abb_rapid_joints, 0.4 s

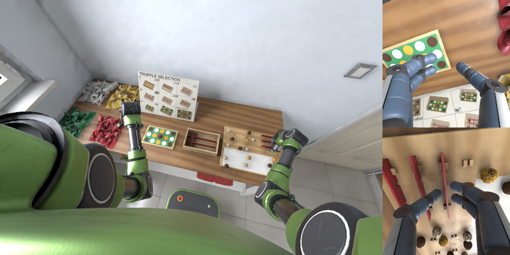R joints 25 15 75 16 -59 150, 560 -417 837, -10 0 -99, -99 -1 10, 14, tips 0 -16 146, 12 15 147, -12 15 147. L joints 25 1 108 -26 -78 -140, 453 449 942, 0 0 -100, 39 92 0, 32, tips 0 25 145, 12 -24 146, -12 -24 147. Torso joints 720. Base. Camera 98 15 1709, 48 12 -87, 23 -97 0
T_ROB_R: MoveAbsJ [24.6,14.7,74.6,16.5,-58.8,150.3], vmax, fine, tool0;
T_ROB_R: g_MoveTo 14.4;
T_ROB_R: Set_thumb [0.0,-16.3,145.7];
T_ROB_R: Set_index [11.5,15.2,146.7];
T_ROB_R: Set_middle [-11.5,15.1,146.8];
T_ROB_L: MoveAbsJ [25.4,1.0,108.5,-25.7,-78.5,-140.5], vmax, fine, tool0;
T_ROB_L: g_MoveTo 31.5;
T_ROB_L: Set_thumb [0.0,24.9,145.3];
T_ROB_L: Set_index [11.5,-23.6,146.2];
T_ROB_L: Set_middle [-11.5,-23.7,146.6];
Set_torso [720.5];
Set_base [0.0,0.0,0.0];

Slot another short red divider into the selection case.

T_ROB_R: MoveAbsJ [24.7,14.7,74.1,16.6,-58.2,150.0], vmax, fine, tool0;
T_ROB_R: g_MoveTo 5.2;
T_ROB_R: Set_thumb [0.0,-11.3,145.7];
T_ROB_R: Set_index [11.5,10.2,146.7];
T_ROB_R: Set_middle [-11.5,10.1,146.8];
T_ROB_L: g_MoveTo 31.9;
T_ROB_L: Set_thumb [0.0,25.2,145.3];
T_ROB_L: Set_index [11.5,-23.0,146.2];
T_ROB_L: Set_middle [-11.5,-24.1,146.7];
Set_base [0.0,0.1,0.0];
